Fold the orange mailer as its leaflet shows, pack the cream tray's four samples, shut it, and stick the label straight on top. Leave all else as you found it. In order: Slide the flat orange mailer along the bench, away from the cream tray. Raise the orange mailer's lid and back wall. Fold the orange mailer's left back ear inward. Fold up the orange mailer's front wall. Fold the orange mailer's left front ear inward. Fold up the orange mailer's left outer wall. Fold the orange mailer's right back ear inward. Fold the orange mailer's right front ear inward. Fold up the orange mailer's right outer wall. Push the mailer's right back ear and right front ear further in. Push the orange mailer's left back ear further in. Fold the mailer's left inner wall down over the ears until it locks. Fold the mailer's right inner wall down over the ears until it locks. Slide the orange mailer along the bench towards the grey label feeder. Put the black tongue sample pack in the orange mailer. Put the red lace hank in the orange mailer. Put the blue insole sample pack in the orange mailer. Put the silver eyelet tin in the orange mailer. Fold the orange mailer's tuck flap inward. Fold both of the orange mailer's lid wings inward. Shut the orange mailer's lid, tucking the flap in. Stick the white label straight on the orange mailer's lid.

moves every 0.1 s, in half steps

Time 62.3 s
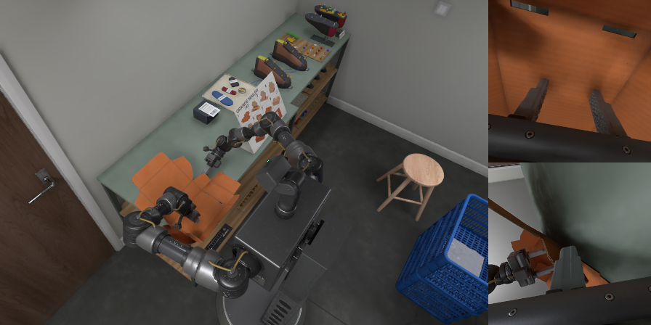C553 R468853485448546428524589539000e554778519 L460860430513597520417500555058e425763369

R533466443503498498500e535452522
R513472432507498495500e511456512
R487480426508498494500e481466501
R469492429507500493500e463480492
R456506438509500491500
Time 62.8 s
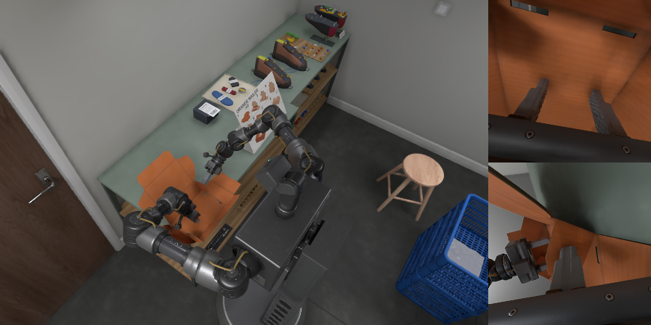C553 R469847470450551430527586544000e555770521 L460860430513597520417500555058e425762369

R453516450509500491500
R464516469
R485508493502500499500
R515496521495500503500
R539488546492500506500
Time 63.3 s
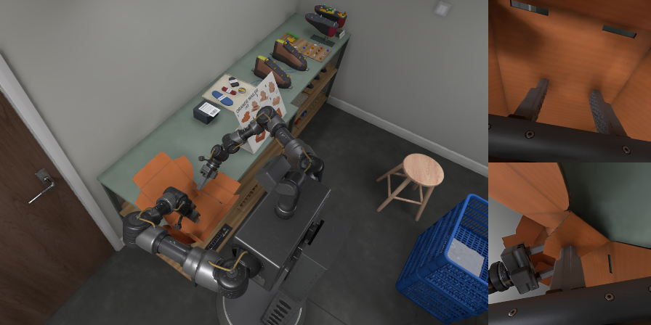C553 R466848465451554431529584546000e549770519 L460860430513597520417500555058e425762369

R552496566487500506500
R555504571489500508500
R574514546490502507500
R595514514493504507500
R610514489493506507500
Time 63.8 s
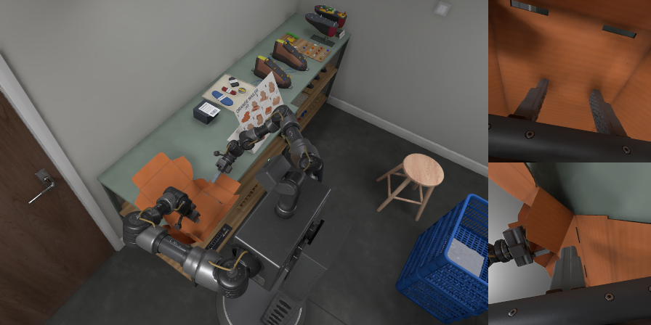C553 R485849475447545429524589539000e568772524 L460860430513597520417500555058e425762369

R612514485495506506500
R613516479493504505500
R609520475495504503500
R604524464497502502500e594520490
R597528454498500501500
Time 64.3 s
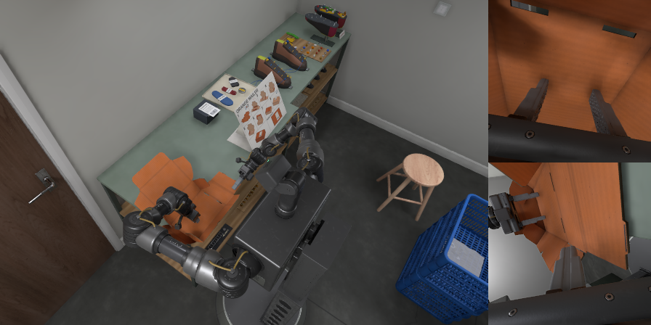C553 R512853468442541429522591535000e593774524 L460860430513597520417500555058e425762369

R577528443
R546526441
R499516447
R460502464
R438480495
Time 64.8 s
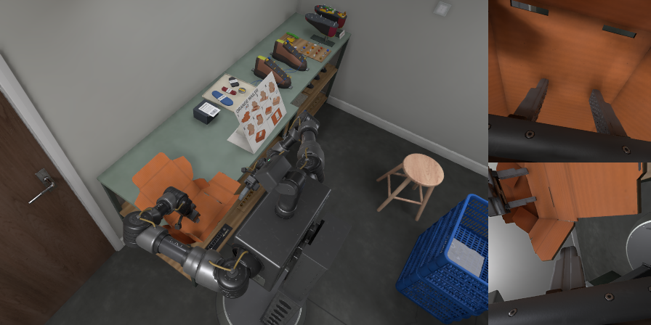C553 R516856456442540429521591535000e597779523 L460860430513597520417500555058e425763369

R431466519
R423462522503500498500e454476511
R416468503508500494500
R420478473513500491500
R430488449515500490500
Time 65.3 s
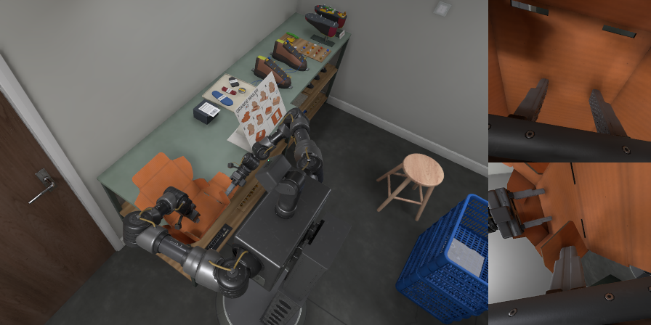C553 R498849455444547432525588540000e584776524 L460860430513597520417500555058e425762369

R451502434515500490500
R468510434515500490500
R483512455
R492506486
R500500517497500502500
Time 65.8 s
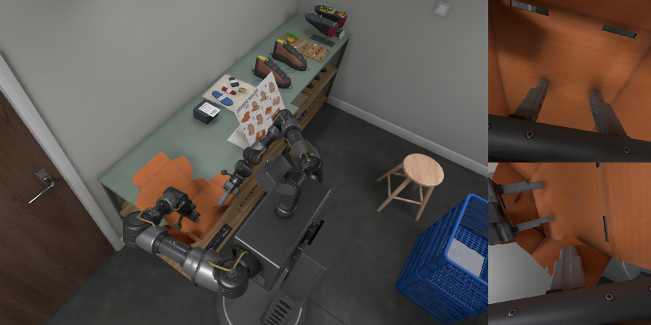C553 R493850444447556436530583547000e570778523 L460860430513597520417500555058e425762369

R506492537493500505500e530486508
R516494555490500507500e549484510
R525496560486500508500
R532504556486500508500
R534508545489500505500
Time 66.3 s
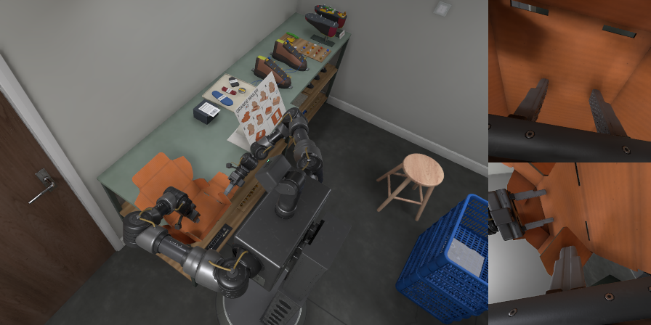C553 R498848455444547431525588540000e582776524 L460860430513597520417500555058e425762369

R521508527493500505500
hold
hold
hold
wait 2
R497500502
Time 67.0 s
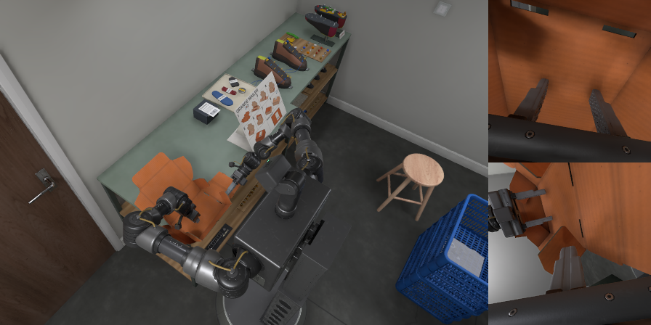C553 R501849458443544430523590538000e586776524 L460860430513597520417500555058e425762369

hold
hold
hold
R531512520507502495500
R566522539513504494500
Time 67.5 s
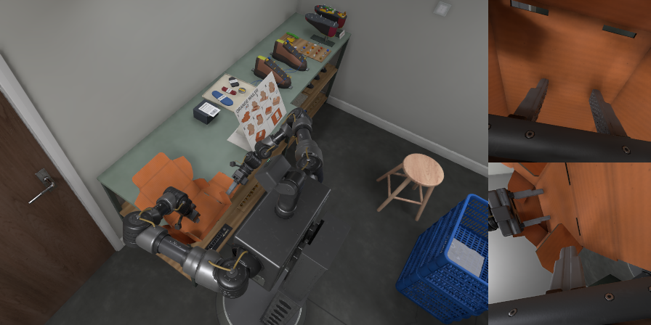C553 R505850460444547432525588540000e587775524 L460860430513597520417500555058e425762369

R593532552517506493500
R592538555515506494500
R576558556511504495500
R550574558507502495500
R511572558
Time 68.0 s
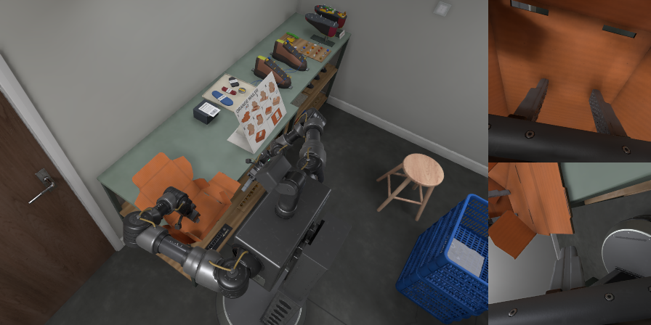C553 R523863474443555439530583548000e603773523 L460860430513597520417500555058e425763369

R479550554
R463502541
R464456525
R473422504
R478410486 L500524503
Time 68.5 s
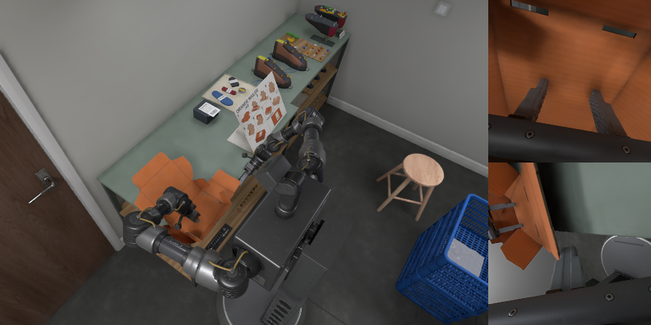C553 R517856480443556439530583548000e601772524 L460860430513597520417500555058e425762369

R471414462
R458430444 L498524501
R440452432
R429472430
R422492430e414520507
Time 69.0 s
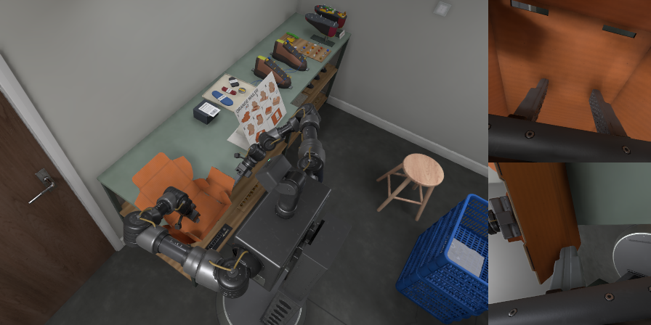C553 R505842465443556439530582548000e596768525 L460860430513597520417500555058e425762369

R422508435e406524502
R429518440e410528497
R440522449
R461518469
R481508494
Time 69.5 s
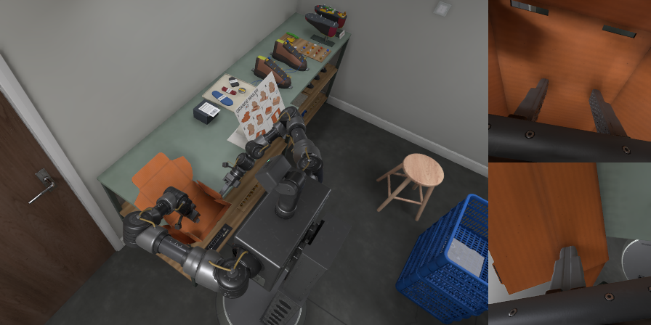C553 R492845452444555439530583547000e577774524 L460860430513597520417500555058e425763369

R496482522
R503458547
R516448565
R526454572
R532462577
